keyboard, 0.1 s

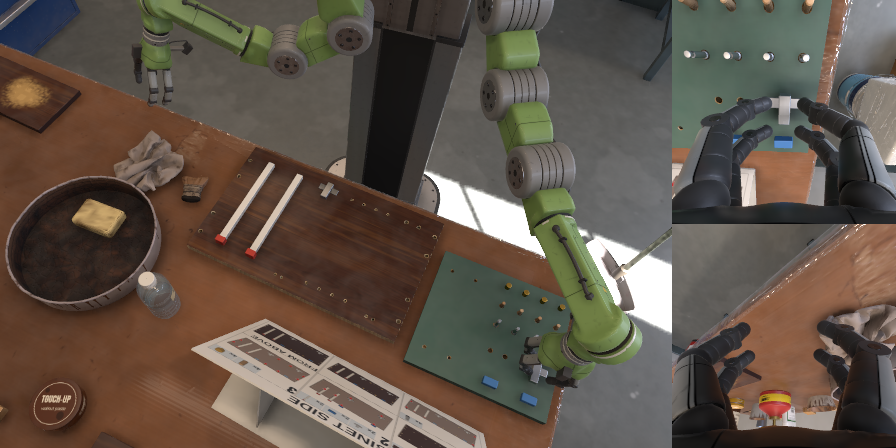R -446 968 942, -30 94 -16, 50 1 -87, 72, tips 18 -44 146, 18 44 146, -18 44 146, -18 -44 146. L 439 1001 250, 0 100 4, 91 2 -41, 27, tips 19 21 146, 18 -21 147, -18 -21 146, -18 21 146. Base. Camera 1064, 2 87 50, 100 -3 0

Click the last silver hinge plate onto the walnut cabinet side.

-
